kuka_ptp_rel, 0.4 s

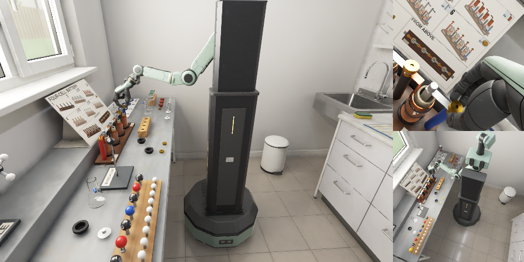R joints -77 30 71 16 -64 -25, 164 694 162, 0 5 -100, -18 98 5, 20, tips 20 36 149, 31 75 150, 8 76 150, -13 49 79. Torso joints 774. Base. Camera -1231 273 627, 90 -6 -44, -6 -100 1

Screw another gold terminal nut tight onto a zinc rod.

PTP_REL {A1 -5.62, A2 -2.32, A3 3.81, A4 -21.05, A5 0.87, A6 32.61}
GRIP(2.0)
SET_thumb({thumb_x 2.7, thumb_y 20.9, thumb_z -8.5})
SET_index({index_x -1.6, index_y -10.1, index_z -3.6})
SET_middle({middle_x -0.9, middle_y -10.1, middle_z -4.6})
SET_ring({ring_x 0.0, ring_y 0.1, ring_z -5.3})
